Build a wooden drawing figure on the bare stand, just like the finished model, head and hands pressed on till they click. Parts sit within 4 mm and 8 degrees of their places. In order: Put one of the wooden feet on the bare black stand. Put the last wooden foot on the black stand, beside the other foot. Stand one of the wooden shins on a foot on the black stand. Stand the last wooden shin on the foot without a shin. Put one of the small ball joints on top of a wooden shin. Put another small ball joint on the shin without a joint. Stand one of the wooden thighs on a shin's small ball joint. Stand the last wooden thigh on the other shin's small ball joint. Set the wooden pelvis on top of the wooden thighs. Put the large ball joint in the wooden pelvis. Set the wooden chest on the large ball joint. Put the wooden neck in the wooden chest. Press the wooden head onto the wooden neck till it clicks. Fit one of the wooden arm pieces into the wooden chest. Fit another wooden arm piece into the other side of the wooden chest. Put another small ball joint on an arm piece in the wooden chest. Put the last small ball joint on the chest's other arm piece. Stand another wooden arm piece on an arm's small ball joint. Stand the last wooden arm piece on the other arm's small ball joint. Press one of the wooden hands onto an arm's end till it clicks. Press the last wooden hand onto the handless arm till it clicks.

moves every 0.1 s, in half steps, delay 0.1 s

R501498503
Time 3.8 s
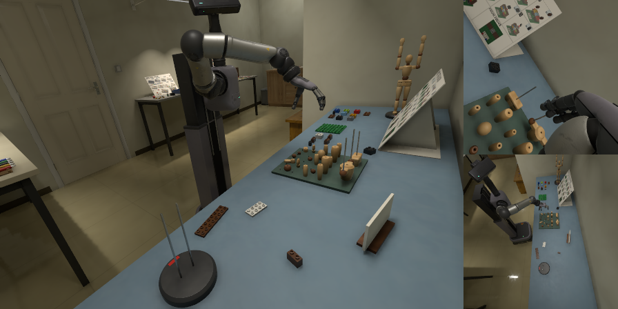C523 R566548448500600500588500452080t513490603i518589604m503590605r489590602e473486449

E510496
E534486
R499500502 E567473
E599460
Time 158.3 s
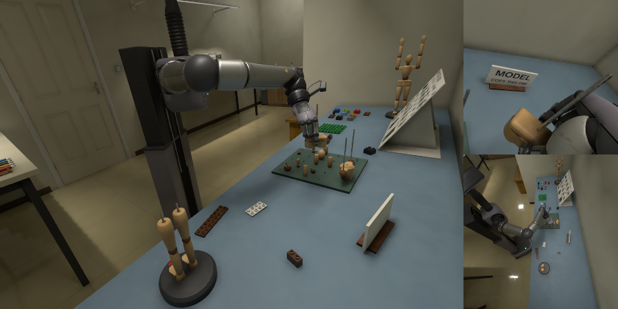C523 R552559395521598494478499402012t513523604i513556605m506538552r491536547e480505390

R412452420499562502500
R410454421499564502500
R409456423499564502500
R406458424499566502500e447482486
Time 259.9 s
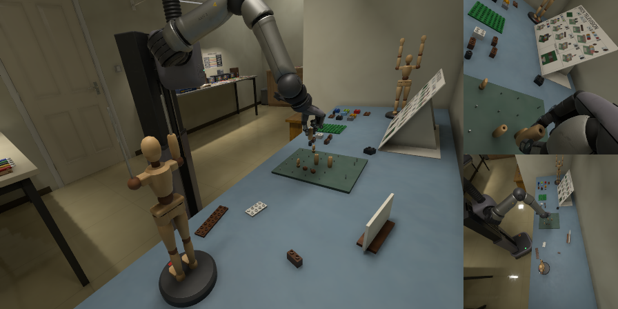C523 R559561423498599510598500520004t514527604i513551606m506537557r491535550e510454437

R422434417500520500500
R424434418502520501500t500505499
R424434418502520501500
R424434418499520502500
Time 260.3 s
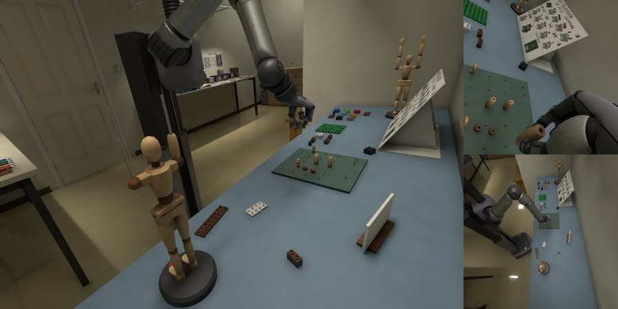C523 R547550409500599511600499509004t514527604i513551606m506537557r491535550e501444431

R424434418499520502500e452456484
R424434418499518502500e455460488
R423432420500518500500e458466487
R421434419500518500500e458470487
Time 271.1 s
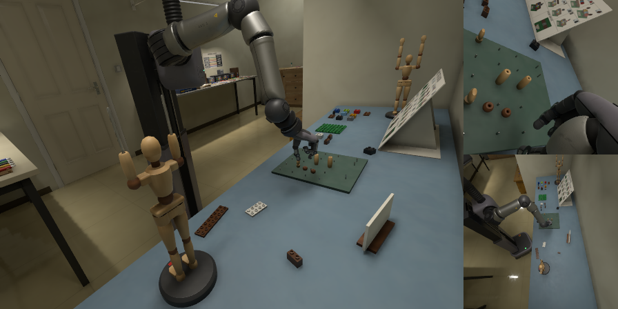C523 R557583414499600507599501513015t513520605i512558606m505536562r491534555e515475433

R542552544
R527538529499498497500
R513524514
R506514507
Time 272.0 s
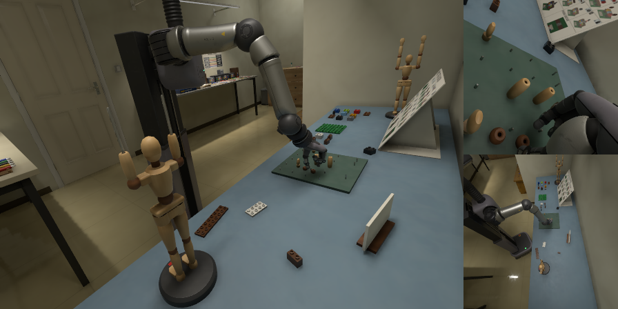C523 R565594421499600505599500516015t513520605i512558606m505536562r491534555e517485435

R497496501
hold
R498498499
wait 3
R497502501
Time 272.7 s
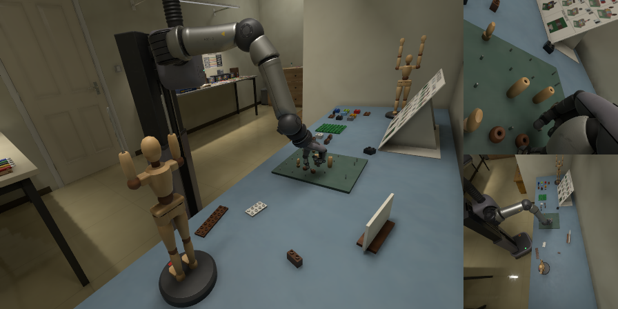C523 R565594421499600505599500516015t513520605i512558606m505536562r491534555e517485435

R497508501
R497516501
R497520501
R497518501
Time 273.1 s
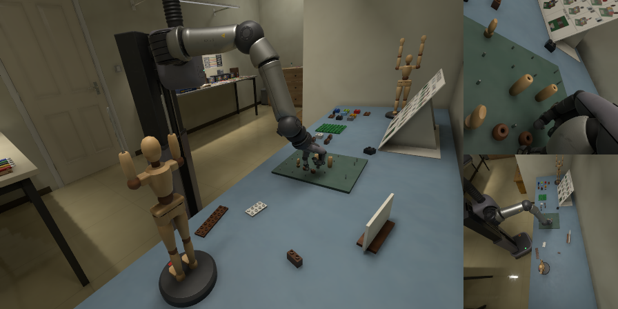C523 R564597421499600506599500516015t513520605i512558606m505536562r491534555e517488435

R497514501
hold
hold
hold
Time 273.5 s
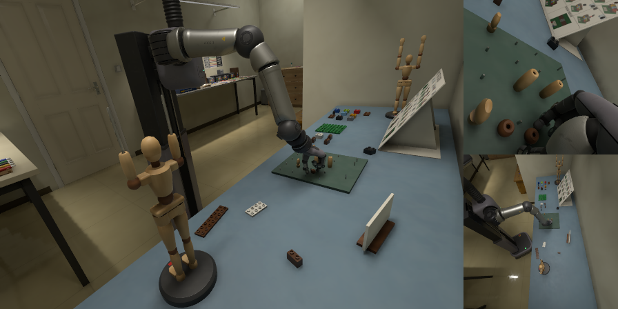C523 R564599421499600506599500516015t513520605i512558606m505536562r491534555e517489435

Rt500505500i500495500
Rt500506500i500494500
Rt500506500
Rt500505500i501494500
Rt500505500i501494500
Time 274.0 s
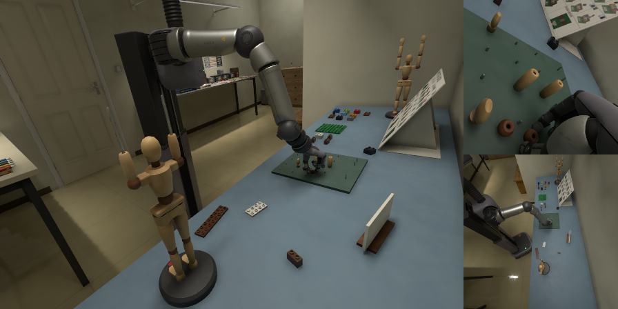C523 R564599421499600506599500516006t513526605i513552606m505536562r491534555e517490435

Rt500501499i500498499
Rt501506498i501494498m500500499r500500499
Rm500500497r500500497
Rt501508498i501494498
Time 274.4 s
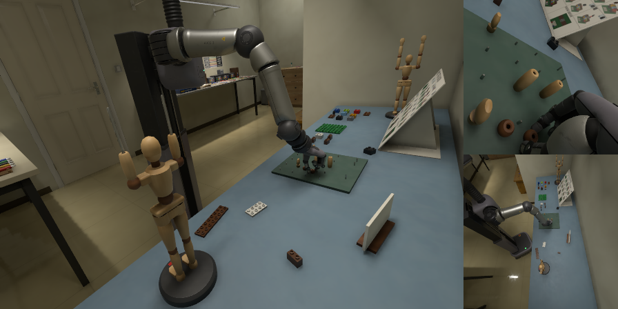C523 R564599421499600505599500516005t513526604i513551606m505536561r491534554e517489435

Rt500507498m500500497
R499496502m500500497r500500498
R499490502r500500498
R499484502
R499478502t501506499m500500498r500501498
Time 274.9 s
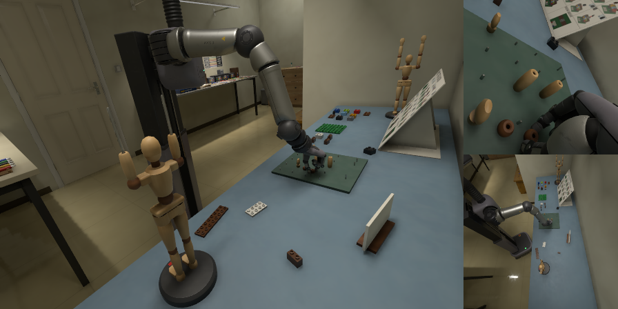C523 R564598421499600506599500516005t513527604i513552605m505537557r492534551e517488435

R499474502
R499476502
R499482502
hold
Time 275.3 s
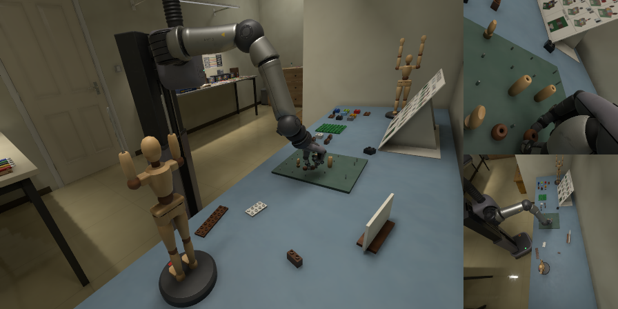C523 R564594421500600505599500516005t513526605i513551605m505537556r491535550e517485435

hold
hold
R497492501
R494484498
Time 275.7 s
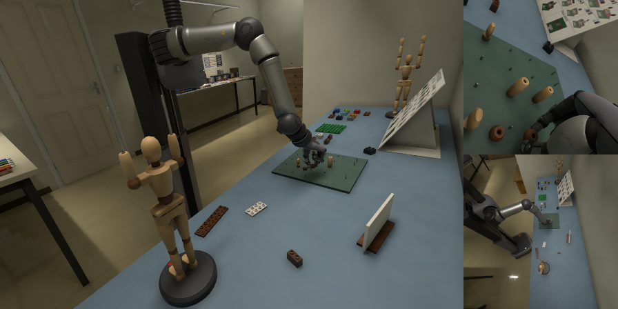C523 R564593421499600505599500516005t513526605i513551605m505537556r491535550e517484435

R485472489
R473460478
R458448465
R447436456500498500500
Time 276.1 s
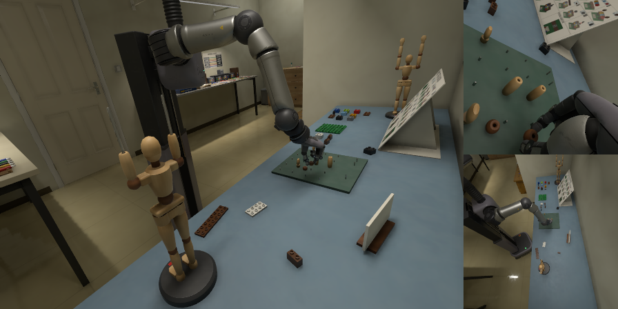C523 R559585416500600505599500516005t513526605i513551605m505537556r491535550e516477433

R436428447
R428426439
R425424436
R426424434e468438473
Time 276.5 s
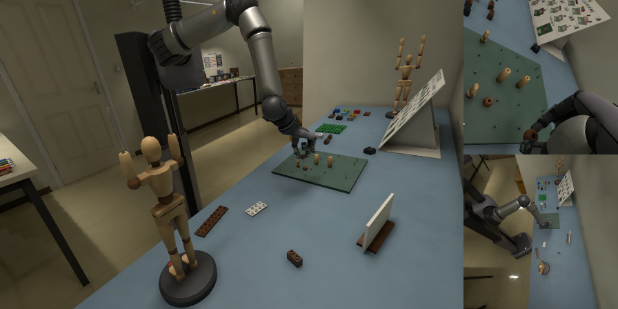C523 R546572404500600505599499516005t513526605i513551605m505537556r491535550e511465428

R425424436e467442475
R425426436501500503500e464446476
R423424435e463448476
R424426433e462454477
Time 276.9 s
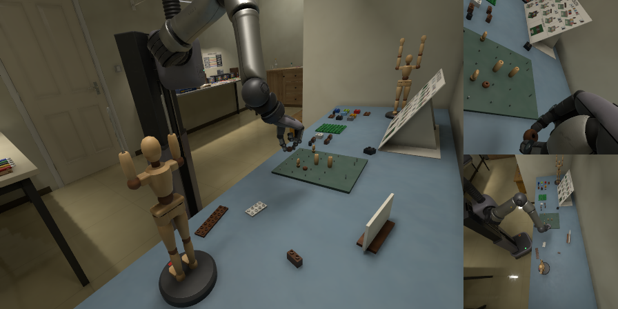C523 R534560393499600505599500516005t513526605i513551605m505537556r491535550e505455423

R424424433e461458479
R426426434e462462482
R426424434499500502500
R426424434
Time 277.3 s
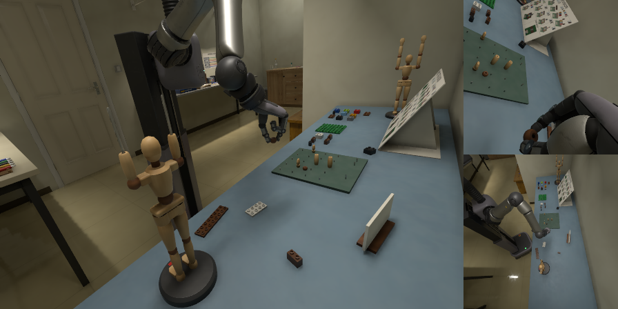C523 R521546381499600505599500516005t513526605i513551605m505537556r491535550e498447420

R426424434
R426426434e465480479
R424426433e466484477
R426426434e465488474
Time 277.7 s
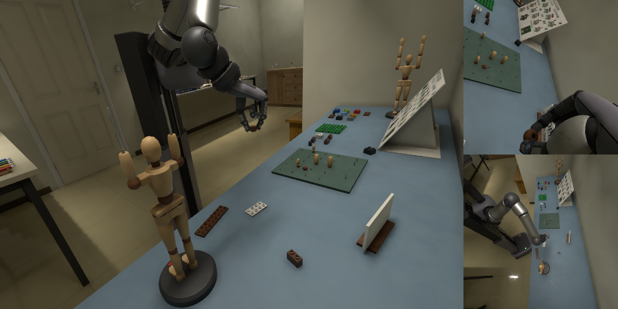C523 R505531367499600505599501516005t513526605i513551605m505537556r491535550e491443416

R426424434499500502500
R426424434
R424424433
R424426433
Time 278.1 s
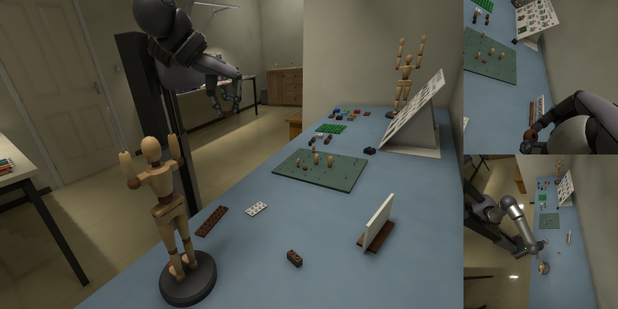C523 R493519356498600504599501516005t513526605i513551605m505537556r491535550e483440411

R426426434e452508460
R427428437t502507498e452512458
R433438442
R441448449
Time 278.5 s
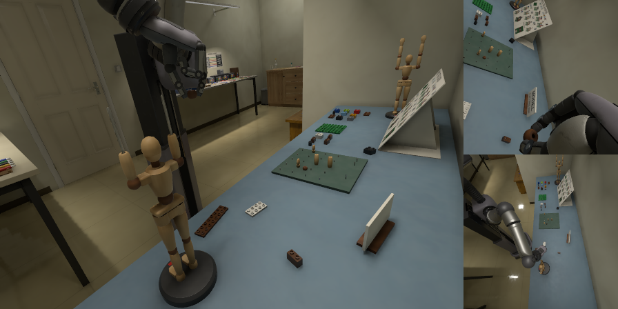C523 R480506344498600505599501516005t514527605i513551605m505537556r491535550e474442403

R454464461
R467476471
R481490483
R490498492
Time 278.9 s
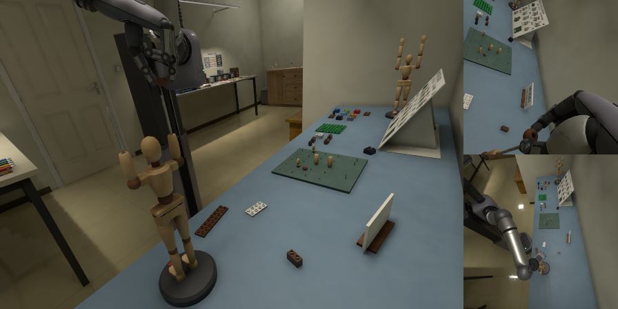C523 R473501337498600505599501516004t514527605i513552605m505537556r491535550e467444399

hold
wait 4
R503500503
Rt500506498
hold
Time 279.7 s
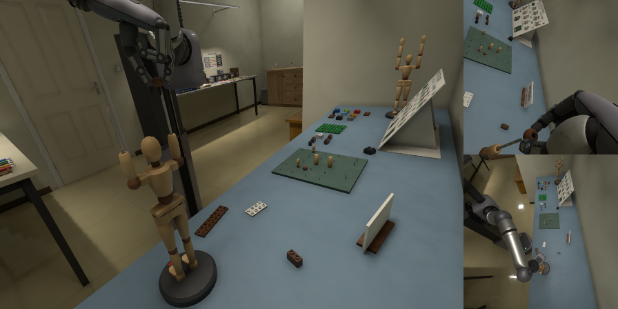C523 R473502337498600505599501516005t514527605i513552605m505537556r491535550e467445398

hold
R501502503
R501506503498500499500
R499512502496500498500
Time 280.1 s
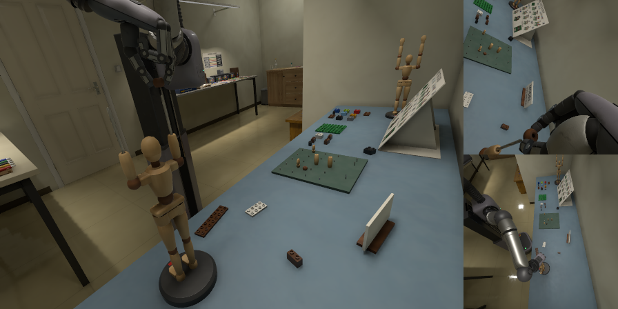C523 R473502337498600504599501516005t514527604i513552605m505537556r491535550e467445398

R499514502
R498514504
R498512504
R501510503
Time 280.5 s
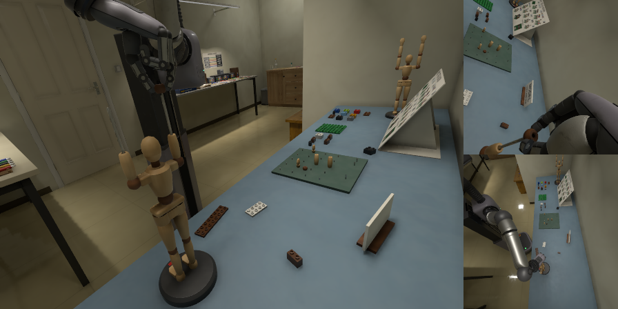C523 R473505337499600503599501516005t514527604i513552605m505537556r491535550e467445398

R501506503
hold
hold
hold
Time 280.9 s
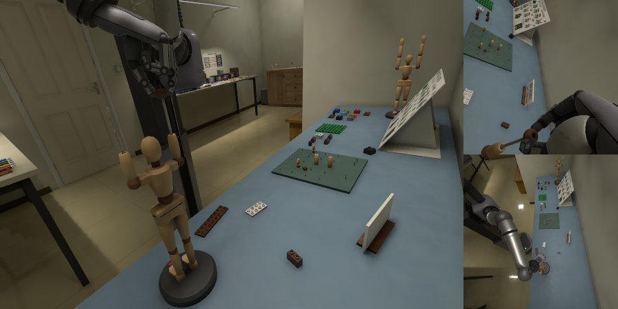C523 R473506337498600503599501516005t514527604i513552605m505537556r491535550e467445398

R501504503
R499510502
R500522500508500501500
R500534500516500503500
R501548498526500505500t499506499e486558461
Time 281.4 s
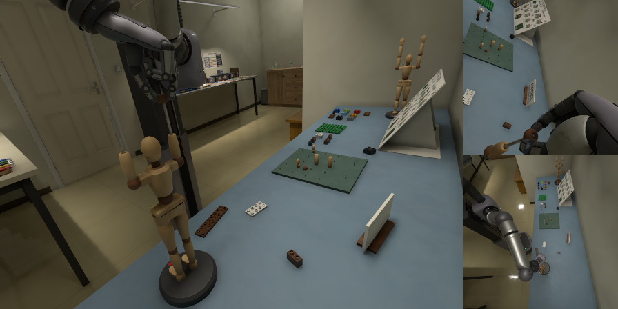C523 R473510337498600507599501517005t514527604i513552605m505537556r491535550e466448396

R500554496531502504500e481572457
R499552497526502505500
R498544499518502503500
R498530504510500502500
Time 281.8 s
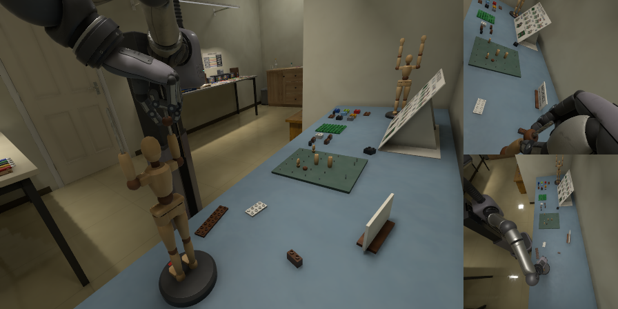C523 R473519336495597524599501516005t513527605i513551605m505537556r491535550e464459390

R498516504
R501506503
hold
hold
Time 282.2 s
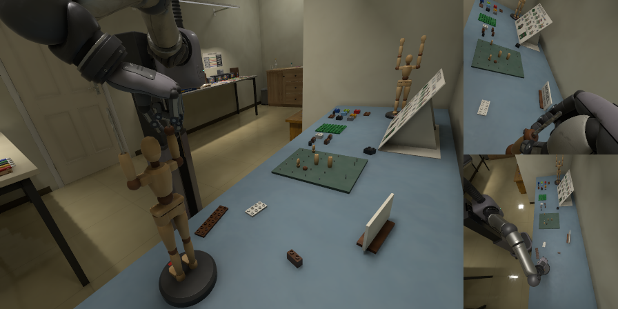C523 R473521336495596526599501516005t513527605i513552605m505537556r491535550e463461389

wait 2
Rt500503499i500497499
Rt500499500i500499500
Rt500498500i500501500
Rt500497500i500503500
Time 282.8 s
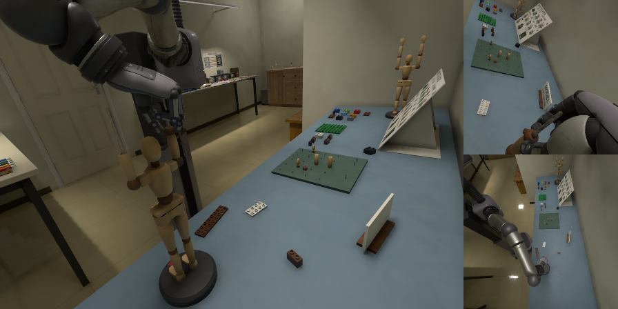C523 R473521336495597526599501516006t512525605i513552606m505537556r491535550e463461389

Rt500496500i500504500
Rt500495500i500506500m500500502r500500501
Rm500499503r500499503
Rm500499503r500499504
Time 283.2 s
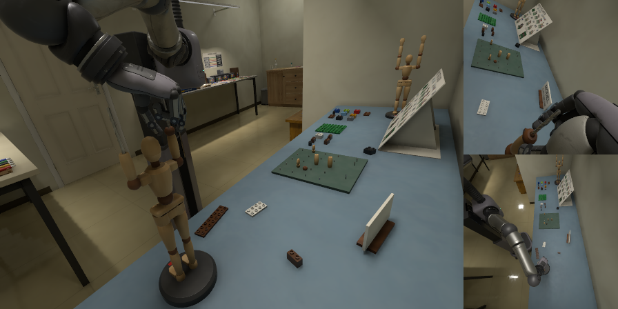C523 R473522336495597526599501516014t512520605i513558605m505536557r492535551e463461389

Rm500499503r500499504
Rm500500502r500500503
R499496502m500500502
R500492500
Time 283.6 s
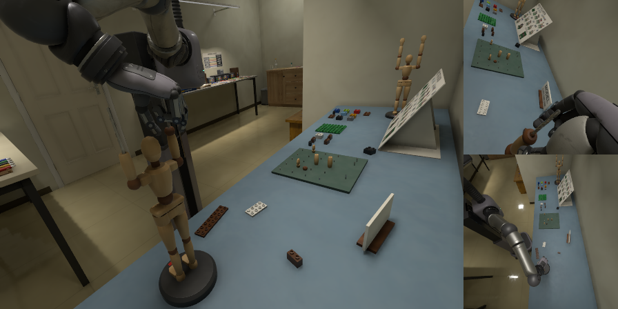C523 R472521336495597526599501516015t512520605i513559605m505535560r492534555e463461389

R503486499m500501502
R504478502
R508470512498498499500
R514466530498494499500
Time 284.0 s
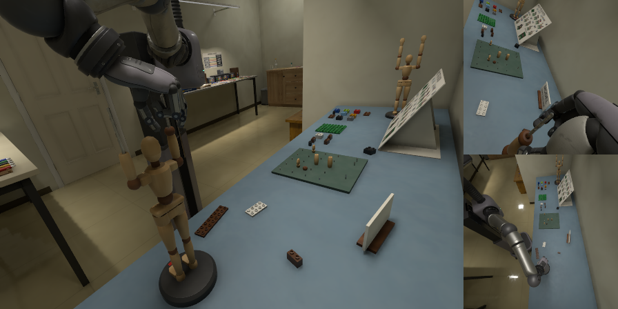C523 R473518336495597525599501517015t512520605i513559606m505536562r492534555e463459389

R522468557500492500500
R529474582500490500500e554436551
R536484600498490499500e564432564
R546498606498492499500e566440571
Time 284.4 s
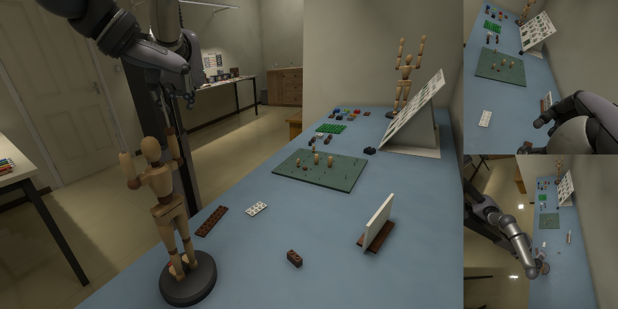C523 R478514349494597524598501522015t512520605i513559605m505536562r492534555e472448398

R558512605496494498500e561450571
R568524600496496498500e557464570
R575534595496496498500e554474566
R581542591494498500500e550482562
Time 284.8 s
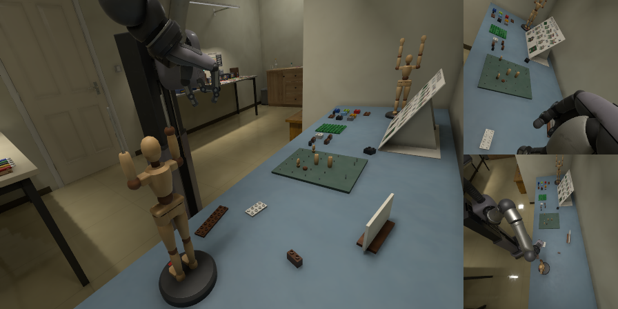C523 R491519369494598521597500525015t512520605i513559605m505536562r492534555e483440411

R583544587494498500500e547488559
R583546585494498500500e545492558
R583548585494498498500e542498555
R582554583494496498500e538504549
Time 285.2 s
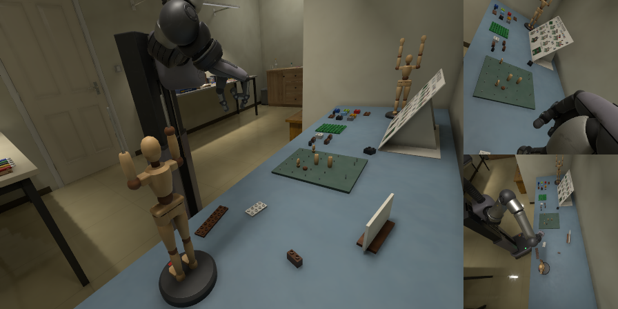C523 R505526382495598517597501526015t512520605i513559605m505536562r492534555e491438422

R577560580493494497500e538512540
R575568575493490497500e537520531
R572574572493488497500e538530523
R569580568493484497500e539538514
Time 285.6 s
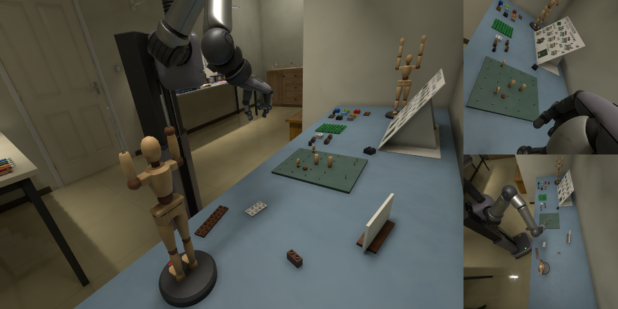C523 R519539395495599513595501531015t512520605i513559605m505536562r492534555e499441429

R568584566493484495500e541546511
R569584564493482495500e542552509
R567586563495480496500e541558511
R569586564495478496500e540562513
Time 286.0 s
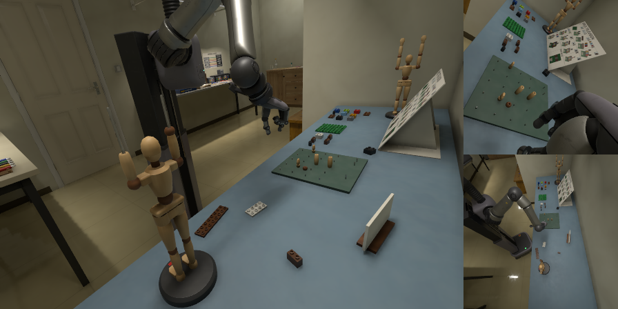C523 R533557408496600508590500543015t512520605i513559605m505536562r492534555e506451431

R569588562495476496500e540572513
R571588558495474496500e538576514
R570588556497470497500e535586515
R571588554497466497500e532594518
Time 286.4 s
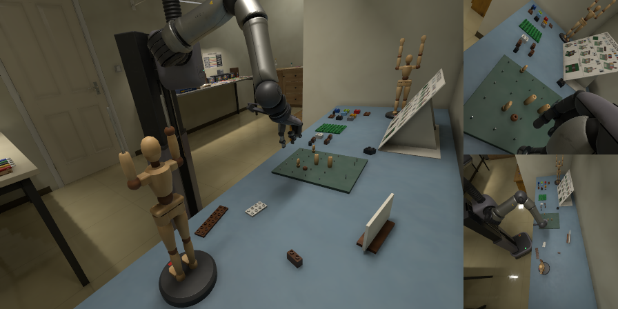C523 R544571417496600506583500556015t512520605i513559605m505536562r492534555e513465433

R566588550499466497500
R561584545498468499500
R549574538498474499500
R538560529499480497500
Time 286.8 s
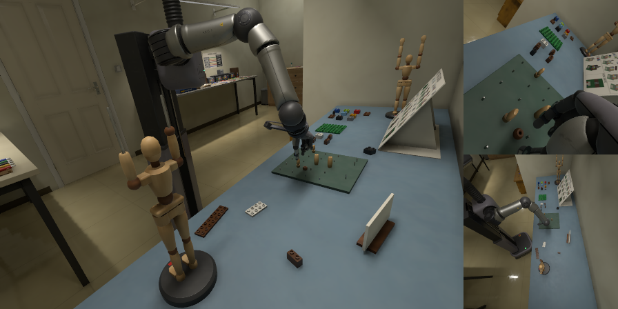C523 R556587425495600504569500572015t512520605i513559605m505536562r492534555e517483436

R523544518499488497500
R511528509
R504516506
hold
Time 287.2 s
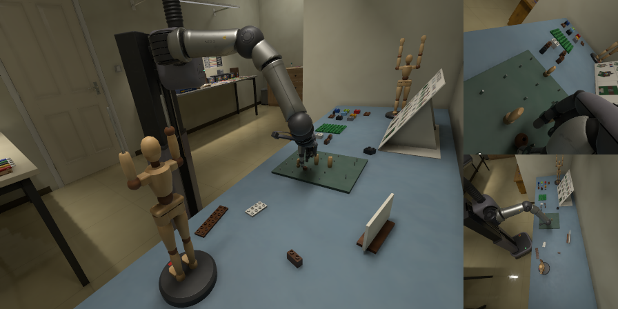C523 R559594428496600504565500576015t512520605i513559605m505536562r492534555e517490436

R499500502
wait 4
R497498501
hold
hold
hold
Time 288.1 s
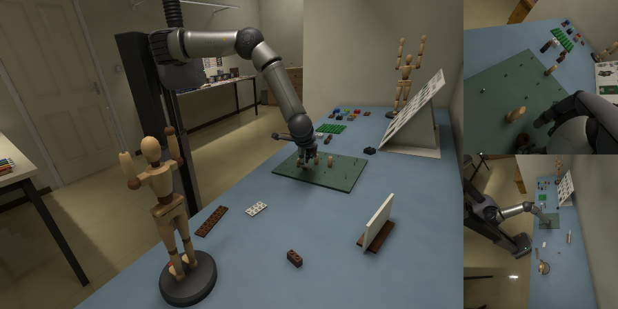C523 R559594428496600504565500576015t512520605i513559605m505536562r492534555e517491436

R499502502
R499508502
R500516500
R500522500
R502520501
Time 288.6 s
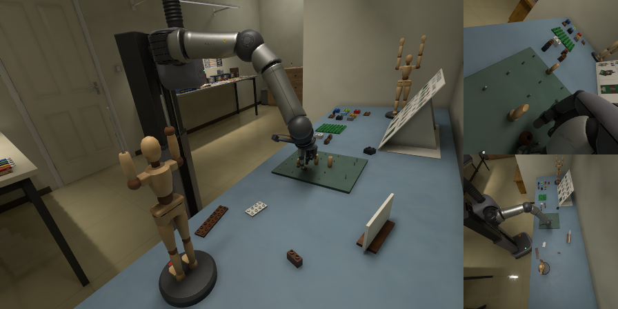C523 R559597428496600504565500576015t512520605i513559605m505536562r492534555e516493435

R499516502
hold
hold
hold
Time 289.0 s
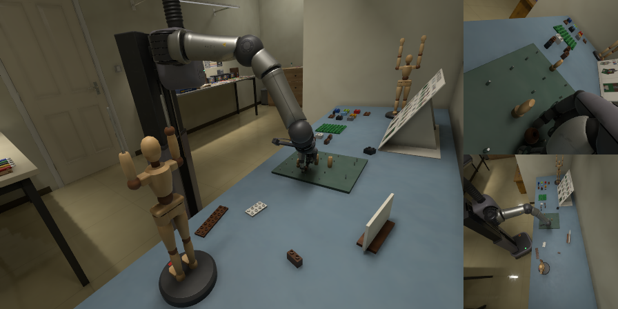C523 R559599428496600504565500576015t512520605i513559605m505536562r492534555e516496435

Rt500506500i499495500
hold
Rt500506500i500494500
Rt500507500i500494500
Ri501494500
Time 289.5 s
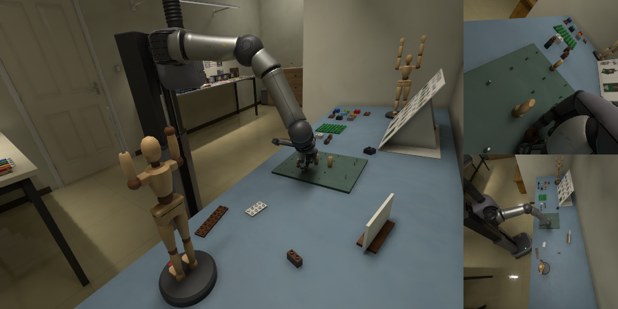C523 R559599427496600504565500576009t512524605i513554606m505536562r492534555e516496435

Rt500507499i501494500
Rt500505498i500497499
Rt501509497i501493497m500500499r500500499
Rm500500497r500500497
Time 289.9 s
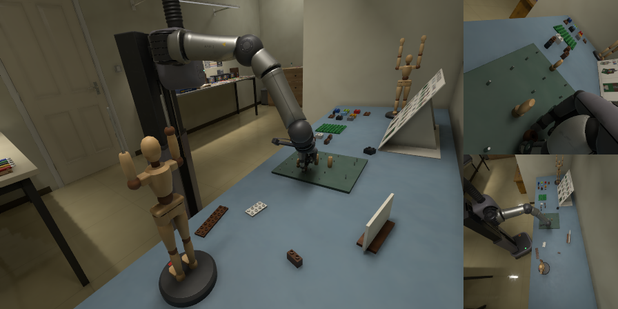C523 R559599427496600504565500576005t512525605i513551606m505536562r492534555e516496435

R499498502i501493498
R499494502m500500497
R499488502m500500497r500500498
R499482502
